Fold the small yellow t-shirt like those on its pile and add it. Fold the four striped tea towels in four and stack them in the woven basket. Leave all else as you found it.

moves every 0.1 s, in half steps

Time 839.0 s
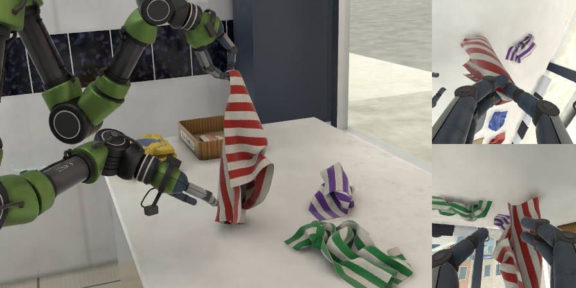C518 R487622523560562550432507573047t500468645i512533647m488532646e400582433 L504561564541590515579456543000t500507645i512497647m488497647e412584562

R521482507530492489500t500498500
R522482512530492487500
R526484518527490484500
R527486523526490480500
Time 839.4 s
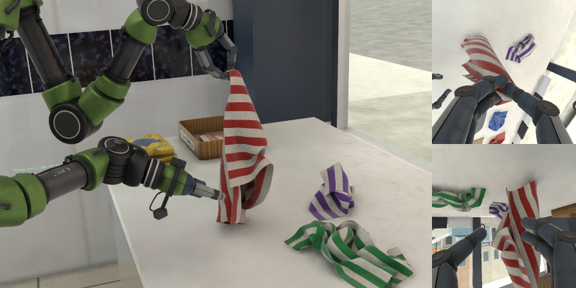C518 R491619525561550562429500570049t500466645i512533646m488533646e395580433 L504561564541590515579456543000t500507645i512497647m488497647e412584562

R528488525525490478500
R529488527525492478500
R529490527525492478500
R529490527523492479500
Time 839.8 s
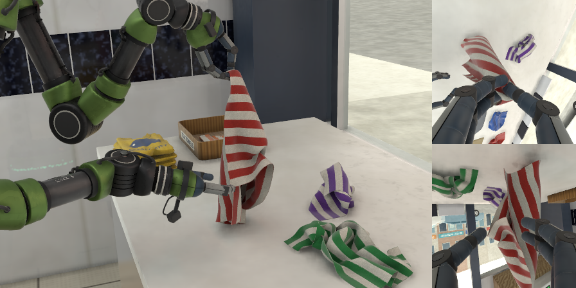C518 R496617529563534570426499567049t500466645i512533646m488533646e394581436 L504561564541590515579456543000t500507645i512497647m488497647e412584562

R521492521516494483500
hold
hold
hold
